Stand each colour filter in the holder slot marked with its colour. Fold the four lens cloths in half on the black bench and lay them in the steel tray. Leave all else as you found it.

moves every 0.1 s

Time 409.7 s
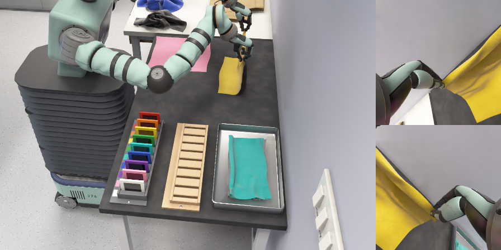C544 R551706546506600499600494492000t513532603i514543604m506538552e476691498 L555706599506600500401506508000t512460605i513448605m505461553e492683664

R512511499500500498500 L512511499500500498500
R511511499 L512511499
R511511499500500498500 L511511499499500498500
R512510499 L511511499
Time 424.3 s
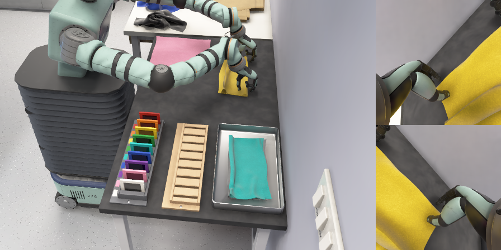C544 R555740546491600501599509491019t513517604i513562605m505536563e477692501 L560740595492600501401492509019t513482604i513439605m505463562e491699654

hold
hold
L499499501
R498499500 L499500501
L498501500
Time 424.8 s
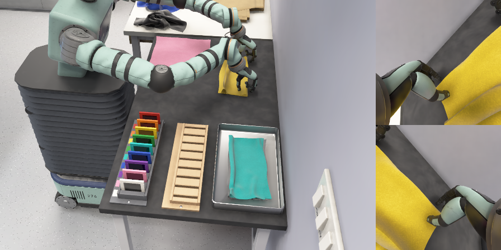C544 R555740546491600501599509491019t513517604i513562605m505536563e477692501 L560740596492600501401492509019t513482604i513439605m505463562e491699654

R498499500 L498501500
R499499501 L498500500
R499500501 L498501500
hold
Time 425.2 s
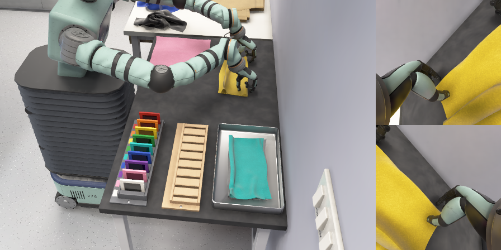C544 R555740546491600501599509491019t513517604i512562605m505536563e477692501 L560741595492600501401492509019t513482604i513438605m505463562e491699654

Ri500500501 L499502501
R499500500
Li500500501
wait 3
Rt500505500i500493500 L499502500t500495500i500506500
